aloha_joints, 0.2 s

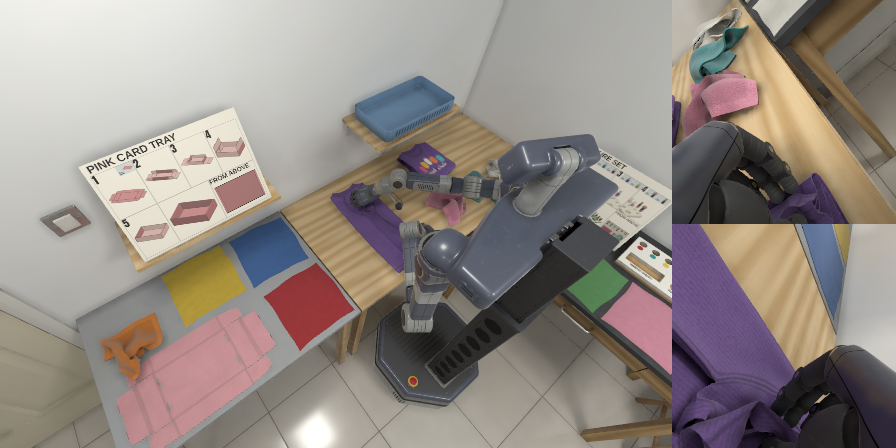R joints 17 47 -71 65 50 -40 -55, 603 15 37, 51 -8 -86, 13 99 -2, 15, tips 15 32 124, 21 62 126, 4 62 125, -13 62 121, -28 63 109. L joints -30 -4 -7 107 30 -78 -56, 274 -62 32, 6 -4 -100, 4 100 -4, 17, tips 15 -31 124, 21 -62 125, 4 -62 125, -12 -62 121, -28 -63 110. Torso joints 582. Base. Camera -94 700 1225, 45 -36 -81, -60 -80 2
[-0.517, -0.061, -0.125, 1.872, 0.519, -1.362, -0.978, 0.17, 0.015, -0.031, 0.124, 0.021, -0.062, 0.125, 0.004, -0.062, 0.125, -0.012, -0.062, 0.121, -0.028, -0.063, 0.110, 0.305, 0.816, -1.238, 1.136, 0.875, -0.699, -0.963, 0.16, 0.015, 0.032, 0.124, 0.021, 0.062, 0.126, 0.004, 0.062, 0.125, -0.013, 0.062, 0.121, -0.028, 0.063, 0.109, 0.582, 0.000, 0.000, 0.000]

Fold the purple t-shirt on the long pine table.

[-0.521, -0.053, -0.129, 1.872, 0.506, -1.375, -0.965, 0.24, 0.015, -0.027, 0.124, 0.021, -0.067, 0.125, 0.004, -0.067, 0.125, -0.012, -0.068, 0.121, -0.028, -0.069, 0.110, 0.315, 0.813, -1.234, 1.138, 0.901, -0.694, -0.984, 0.24, 0.015, 0.027, 0.124, 0.021, 0.067, 0.126, 0.004, 0.067, 0.125, -0.013, 0.067, 0.121, -0.028, 0.070, 0.109, 0.582, 0.000, 0.000, 0.000]
